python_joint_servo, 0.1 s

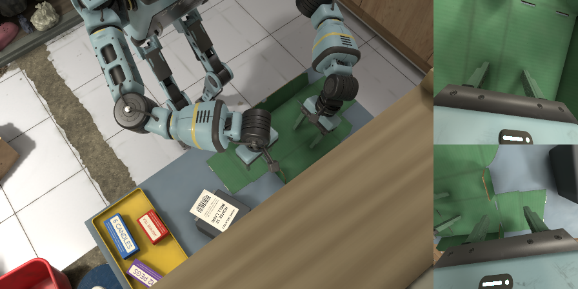R joints 105 23 -69 70 75 -96 42, 623 -150 877, 1 8 -100, 3 -100 -8, 74. L joints 100 11 -73 50 89 -74 -60, 641 35 798, -3 -43 -90, -100 6 0, 69. Torso joints 377. Base. Camera 914 -464 1914, -35 22 -91, 63 77 -6
right.servo_j([1.832, 0.393, -1.196, 1.214, 1.306, -1.684, 0.731])
right.gripper.move(0.074)
left.servo_j([1.752, 0.188, -1.278, 0.878, 1.557, -1.297, -1.039])
left.gripper.move(0.069)
torso.move(0.377)
base.move(0.000, 0.000, 0.000)

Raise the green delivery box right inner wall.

right.servo_j([1.783, 0.556, -1.216, 1.439, 1.328, -1.687, 0.725])
right.gripper.move(0.081)
left.servo_j([1.743, 0.177, -1.284, 0.856, 1.556, -1.296, -1.054])
left.gripper.move(0.070)
torso.move(0.376)
